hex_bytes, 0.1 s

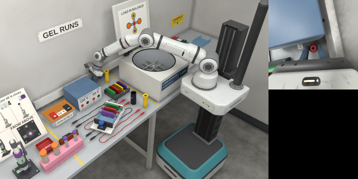R -297 1082 1388, -30 93 -23, -60 0 80, 30. Base. Camera 1117, 0 63 78, 100 0 0

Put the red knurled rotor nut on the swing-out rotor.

8247FC736800800800FFF800800800
